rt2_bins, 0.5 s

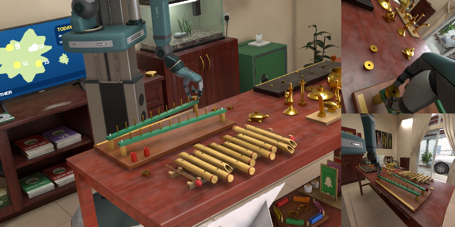R 41 453 873, 0 0 -100, -1 100 0, 11, tips 14 27 124, 16 63 125, 7 44 73. Base. Camera 1891 1069 1551, -87 -34 -36, -33 94 -10

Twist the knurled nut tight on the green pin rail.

0 128 128 128 128 128 128 202 119 115 130 133 140 130 128 128 128 128 128 128
